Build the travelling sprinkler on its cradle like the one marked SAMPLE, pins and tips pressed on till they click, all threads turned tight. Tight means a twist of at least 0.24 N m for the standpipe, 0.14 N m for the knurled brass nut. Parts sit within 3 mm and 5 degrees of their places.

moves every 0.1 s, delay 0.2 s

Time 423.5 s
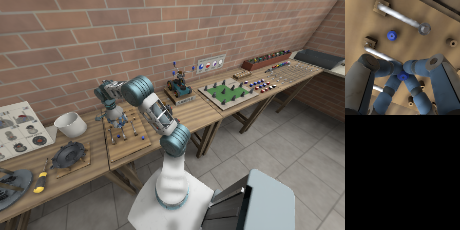C547 R411660375501600496486504599011t500486655i515500656m500516656r485500655e468569344 E446546

R508469502500506500500
R519469502500514499500
R528474504501520499500
R534477505501524499500
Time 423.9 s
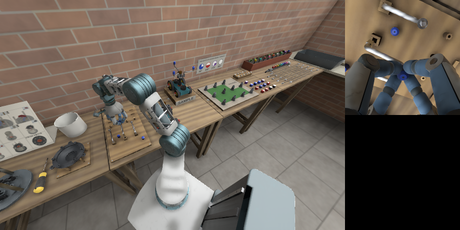C547 R413650375501600496492504600011t500486655i515500656m500516656r485500655e471566342 E446546

R535478504500525499500
R535479505500525499500
R535480505501525499500e529493492
R535480504501525499500
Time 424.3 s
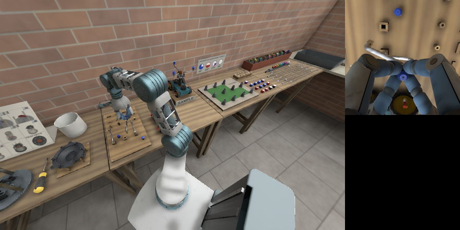C547 R426642377501600496523503597011t500486655i515500656m500516656r485500655e483560339 E446546

R536481504500525499500
R535482504500525499500
R535482505500525499500
R536481505501525499500
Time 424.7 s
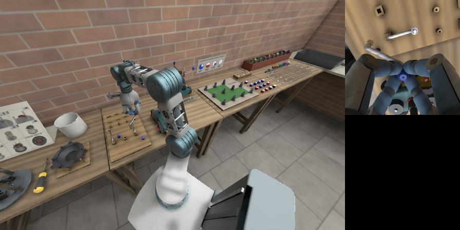C547 R443632379500600497560502580011t500486655i515500656m500516656r485500655e495557335 E446546

R536482505501525499500
R536482505500525499500
R536482505500525499500
R536482506501525499500
